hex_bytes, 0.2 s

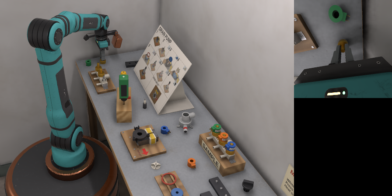R -238 1077 1814, 0 100 0, -36 0 93, 13. Camera 1112, 1 60 80, 100 -2 0

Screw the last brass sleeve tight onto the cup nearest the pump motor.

8027DD7048088057C7FFF
